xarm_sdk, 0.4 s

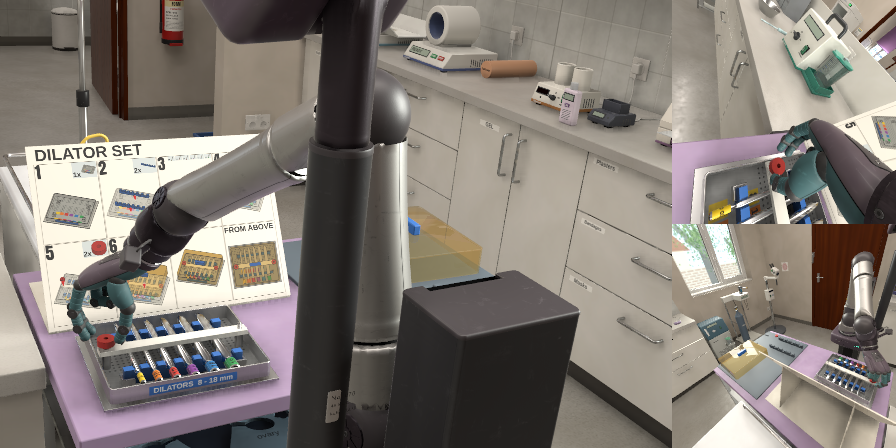R 460 218 66, 0 -1 -100, 66 75 -1, 34, tips 14 22 124, 23 71 125, 6 72 126, -10 40 66, -21 39 60. Base. Camera -612 480 679, 80 -47 -36, -48 -87 8
arm.set_servo_cartesian([460.4, 218.5, 66.0, -179.6, 0.5, 138.6])
arm.set_gripper_position(304)
arm.move_thumb(14.5, 22.2, 124.2)
arm.move_index(23.5, 71.3, 125.4)
arm.move_middle(5.9, 71.8, 125.6)
arm.move_ring(-10.0, 40.0, 65.9)
arm.move_little(-21.1, 39.1, 59.8)
base.move(0.0, 0.0, 0.0)

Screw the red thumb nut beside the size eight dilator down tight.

arm.set_servo_cartesian([459.5, 212.9, 61.5, -179.8, 0.1, 189.9])
arm.move_thumb(14.6, 22.3, 124.2)
arm.move_index(23.4, 71.4, 125.3)
arm.move_middle(5.9, 71.7, 125.7)
arm.move_ring(-10.0, 40.0, 66.0)
arm.move_little(-21.5, 39.1, 59.8)
